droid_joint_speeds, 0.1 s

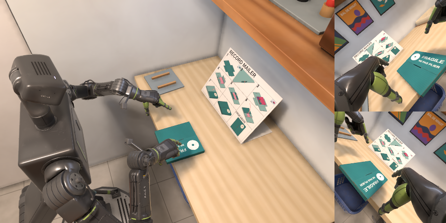R joints 32 35 -40 139 21 -84 40, 429 -87 128, 32 13 -94, 87 35 34, 71, tips 15 -12 123, 15 105 124, 6 44 74, -10 41 66, -21 39 59. L joints 24 43 -24 136 30 -73 32, 457 154 134, 35 -14 -92, -87 32 -38, 71, tips 15 12 123, 15 -106 124, 6 -43 74, -10 -40 66, -21 -39 59. Torso joints 422. Base. Camera 226 -638 1062, 22 63 -75, 94 -34 -1

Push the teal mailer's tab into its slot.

done
